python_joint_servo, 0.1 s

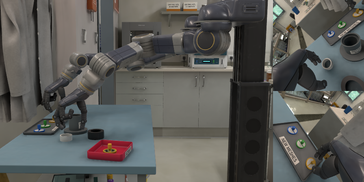R joints 7 74 -72 43 59 -54 11, 703 -27 62, -1 0 -100, 91 41 -1, 24, tips 15 28 125, 24 66 126, 7 67 125, -10 40 66, -22 39 59. L joints -36 86 103 92 -49 -63 -74, 567 255 59, -1 0 -100, -100 6 1, 53, tips 15 -13 125, 24 -81 126, 7 -81 125, -10 -41 66, -21 -39 60. Torso joints 580. Base. Camera 321 1344 331, 2 -99 -14, -100 -2 0
right.servo_j([0.131, 1.293, -1.251, 0.757, 1.034, -0.947, 0.189])
right.gripper.move(0.024)
right.move_thumb(0.015, 0.028, 0.125)
right.move_index(0.024, 0.066, 0.126)
right.move_middle(0.007, 0.067, 0.125)
right.move_ring(-0.010, 0.040, 0.066)
right.move_little(-0.022, 0.039, 0.059)
left.servo_j([-0.623, 1.498, 1.798, 1.613, -0.853, -1.097, -1.297])
left.gripper.move(0.053)
left.move_thumb(0.015, -0.013, 0.125)
left.move_index(0.024, -0.081, 0.126)
left.move_middle(0.007, -0.081, 0.125)
left.move_ring(-0.010, -0.041, 0.066)
left.move_little(-0.021, -0.039, 0.060)
torso.move(0.580)
base.move(0.000, 0.000, 0.000)

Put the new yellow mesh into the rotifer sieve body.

right.servo_j([0.118, 1.296, -1.245, 0.724, 1.037, -0.931, 0.174])
right.move_ring(-0.010, 0.040, 0.065)
right.move_little(-0.021, 0.039, 0.059)
left.servo_j([-0.632, 1.504, 1.804, 1.529, -0.883, -1.039, -1.239])
